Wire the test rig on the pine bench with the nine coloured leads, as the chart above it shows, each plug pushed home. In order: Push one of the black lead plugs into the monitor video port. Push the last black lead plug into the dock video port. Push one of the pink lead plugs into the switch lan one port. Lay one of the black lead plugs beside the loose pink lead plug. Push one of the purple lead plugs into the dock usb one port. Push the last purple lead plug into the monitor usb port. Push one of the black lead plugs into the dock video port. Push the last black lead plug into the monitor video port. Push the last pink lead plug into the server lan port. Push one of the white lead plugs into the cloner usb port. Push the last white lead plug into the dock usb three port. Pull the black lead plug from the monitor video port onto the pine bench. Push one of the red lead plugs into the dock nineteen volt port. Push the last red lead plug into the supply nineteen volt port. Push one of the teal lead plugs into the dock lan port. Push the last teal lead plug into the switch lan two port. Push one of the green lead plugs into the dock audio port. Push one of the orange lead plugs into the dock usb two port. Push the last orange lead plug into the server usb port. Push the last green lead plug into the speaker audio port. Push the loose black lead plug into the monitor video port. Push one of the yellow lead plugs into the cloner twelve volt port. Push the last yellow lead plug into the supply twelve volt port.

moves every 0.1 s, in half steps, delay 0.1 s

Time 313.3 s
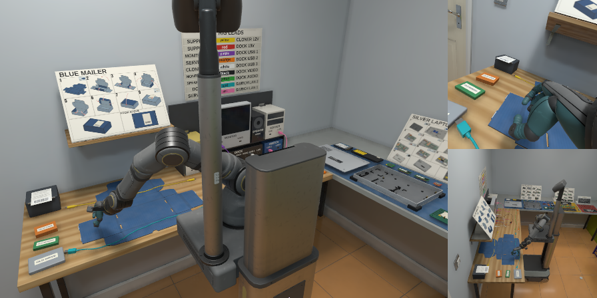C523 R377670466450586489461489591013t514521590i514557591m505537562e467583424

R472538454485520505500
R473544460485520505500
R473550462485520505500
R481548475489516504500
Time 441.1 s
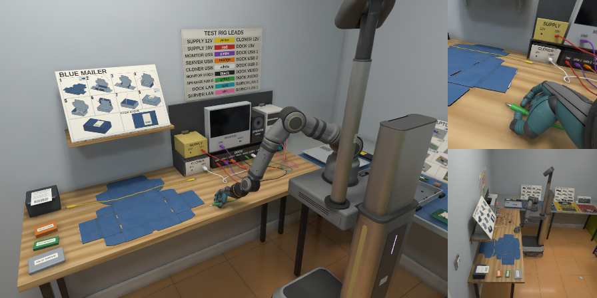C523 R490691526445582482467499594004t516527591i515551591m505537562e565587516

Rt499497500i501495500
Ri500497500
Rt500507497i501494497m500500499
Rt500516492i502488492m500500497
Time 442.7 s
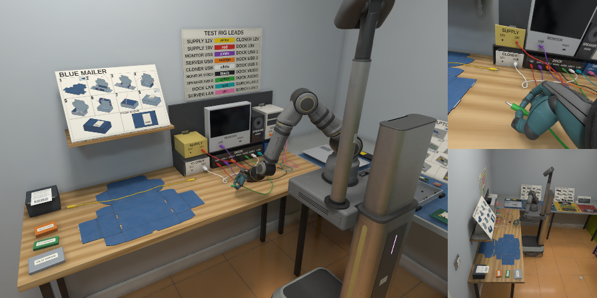C523 R516676547442582496493500600000t515530590i516546591m505537553e579567523

R601470588500534498500t503521487i505480485
R599474590500538498500
R597476590500542498500
R597478588500546500500
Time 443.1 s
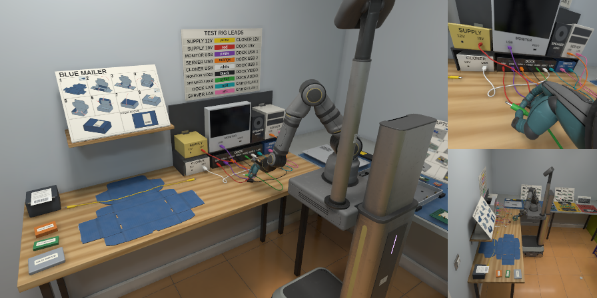C523 R534671563443582508514500599000t515530591i516546592m505538553e587561527

R595480591500546500500
R595482591502546500500
R593482591502546500500
R589482592500546498500t503519488i505482486
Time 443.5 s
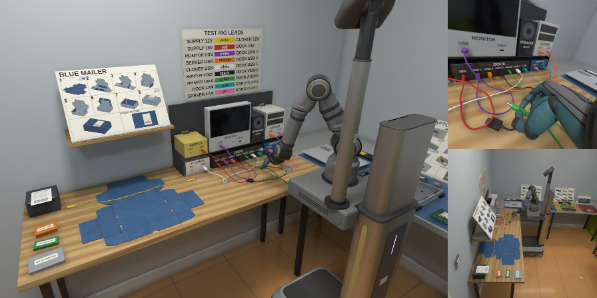C523 R551667579447582524541500591000t515530591i515546592m505538553e593558530

R582482595500546500500t503521486i505480484e515494516
R564482594500542500500
R545484594502538500500t503519488i505482486
R525484593500532498500t503521486i505480484
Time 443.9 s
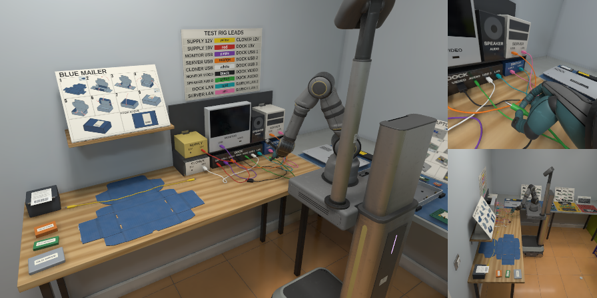C523 R564664595455582536564501577000t515530591i515546592m505538553e595557534

R513484593500526498500t502517489i504483487
R496484592500522500500t502513493i503487491m500500499
R488484590502520500500t501510495i502490493
R479484589500518500500t501511494i502489492
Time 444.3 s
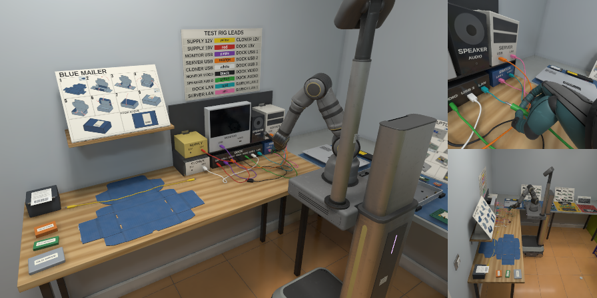C523 R566662612462582543575500566000t515530591i516546592m505538552e591560539

R477484587500518500500t502513493i503487491
R475484588500516502500t502516491i502485489m500500501
R475486588502516502500t503518489i503483487
R476490581502514500500t503519488i504482486
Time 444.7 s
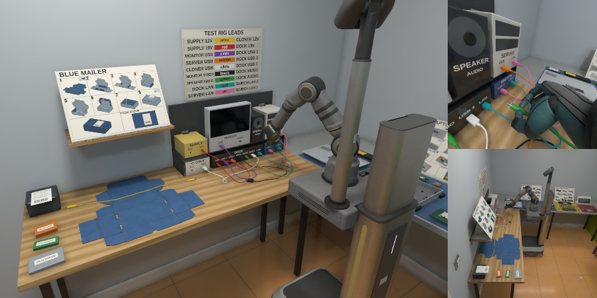C523 R562659627467582547582500557000t515530591i516546592m505538552e588566546

R478494571500512500500t503521486i505481484
R480498556500508500500
R481500544
R484502535
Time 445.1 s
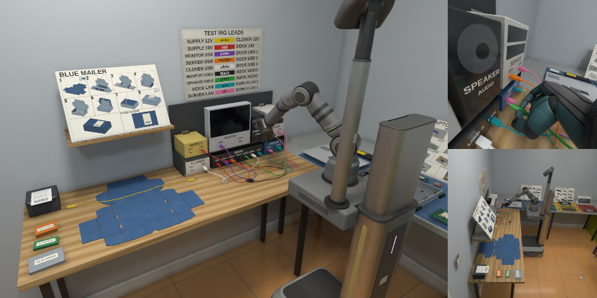C523 R558658640471582549586500551000t515530591i516546592m505538553e585572553

R486504527
R491502518t503518489i504483487
Rt502513493i503487491m500500499
Rt501510495i502490493
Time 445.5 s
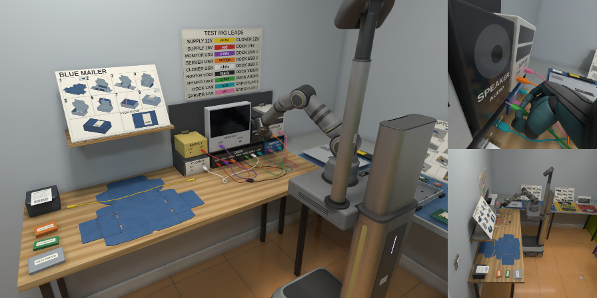C523 R556659644471582549586500551000t516530591i516546592m505538553e584574556

hold
hold
hold
hold
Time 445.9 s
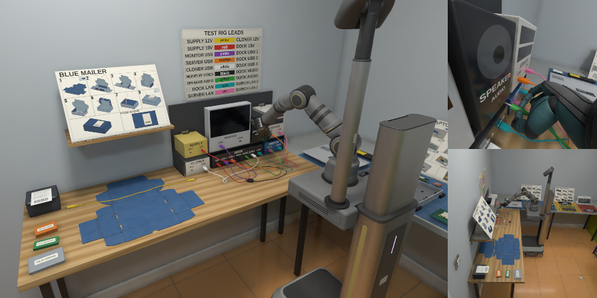C523 R555659644471582549586500551000t516529591i517546592m505538552e584574556

R502500500
hold
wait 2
R502502502498504498500
R502502502495506497500
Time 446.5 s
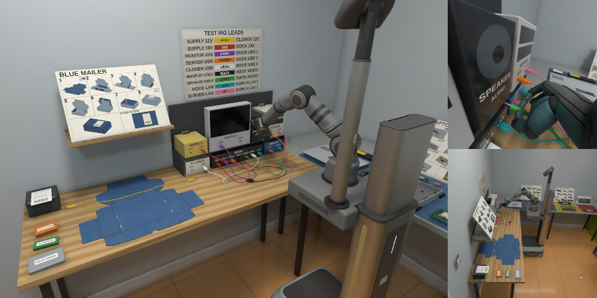C523 R556659644471582549586500551000t516529591i517546592m505538552e584574556

R502504502493510497500
R502504502493510495500
R499506504493508497500
R497504509493506497500t502511495i501489493m500500501
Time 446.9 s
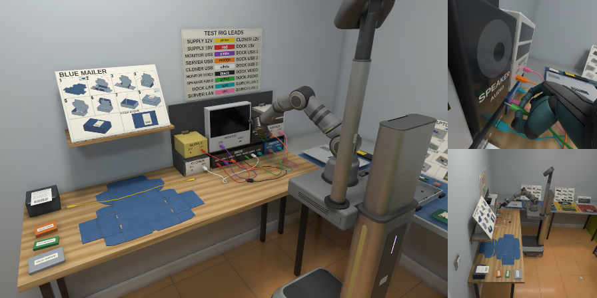C523 R556660644476585548589500546000t516529591i517546592m505538552e584576558

R497502509
R499498506
hold
R500498502
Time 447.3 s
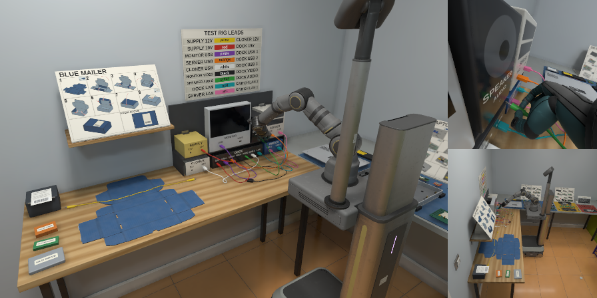C523 R555660645477586546590500544000t516529591i516546592m505538553e584577559

hold
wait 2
R502500500500498500500
R502498500500494500500
R502496500500490500500
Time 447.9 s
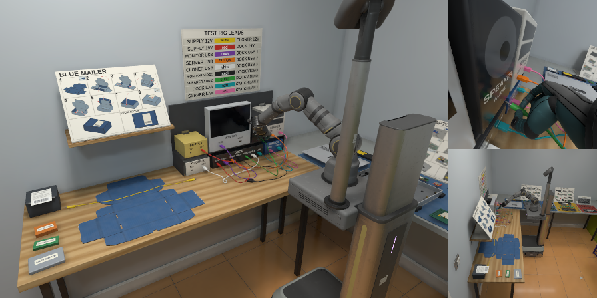C523 R555660645477586546589500545000t516530591i516546592m505538553e584577559

R500496500500488500500
R500496500500486500500
R500496500500486500500
hold
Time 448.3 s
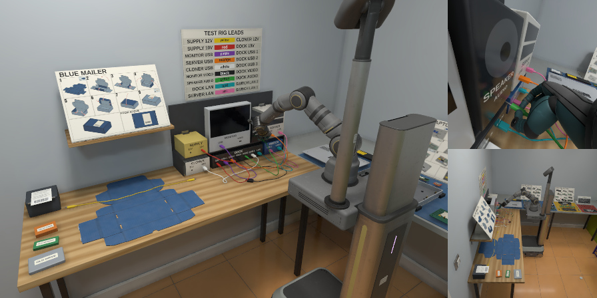C523 R555660645474586544586500552000t516529591i516546592m505538553e585575558

hold
hold
hold
hold
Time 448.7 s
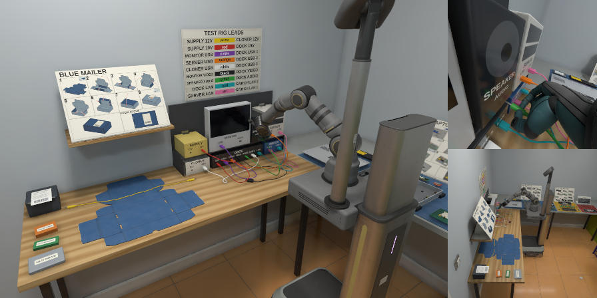C523 R555659645472586544584500554000t516529591i516546592m505538553e585575558

R499500504
R497500509
R496500513
R496500513
R496500511
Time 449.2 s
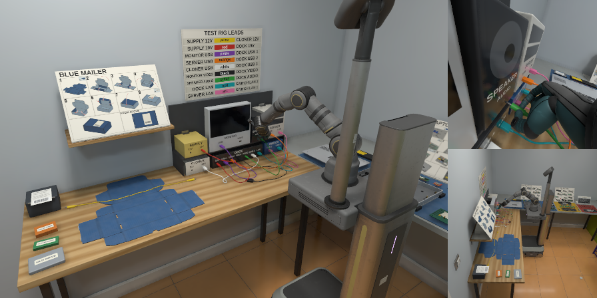C523 R554660647472586544584500554000t516529591i516546592m505538553e585576559

R495500509
R497498507
hold
Rt502512493i503488491
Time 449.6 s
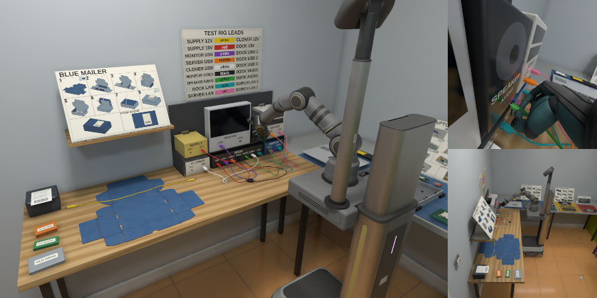C523 R554660648473586544584500554000t516529591i516546592m505538553e585577560

Rt502515492i503486490
Rt503517490i504484488
Rt503519489i504483487
Rt503521486i505481484
hold
R499498504502502502500
R497498505502506502500
